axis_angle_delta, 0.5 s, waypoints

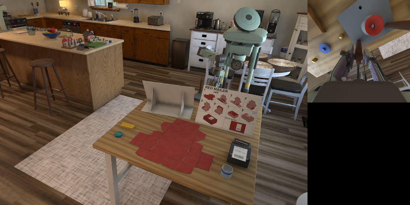R 557 -109 149, 0 0 -100, -48 -88 0, 27. Base. Camera 2434 225 927, -78 -41 -48, -47 88 2

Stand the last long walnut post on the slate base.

position: 0.0 -0.1 1.2; rotation: 0.74 0.62 0.26 0.2; gripper: 3.4
base: 0.0 0.0 0.0
